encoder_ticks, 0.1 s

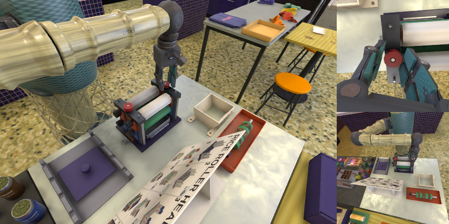R joints 108 27 84 108 -74 -87 -67, 650 44 1034, 0 0 -100, -54 -84 -1, 37. Torso joints 582. Base. Camera 914 -418 1432, -32 60 -73, 86 51 5
3282,2351,3002,3272,1207,1057,1282,37,582,0,0,2048

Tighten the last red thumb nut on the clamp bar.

3282,2350,3002,3272,1208,1058,1282,0,582,0,0,2048
